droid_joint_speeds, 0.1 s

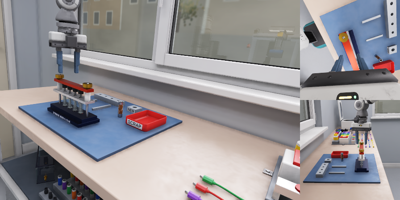R joints 28 10 112 0 58 77, 449 -205 180, 1 0 -100, 97 -26 1, 42. Torso joints 429. Base. Camera 68 -847 284, 78 57 -26, 61 -79 10

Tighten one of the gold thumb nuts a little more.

[0.21, 0.12, -0.16, 0.01, 0.04, -2.14, 0.62, 0.000, 0.000, 0.000, 0.00]
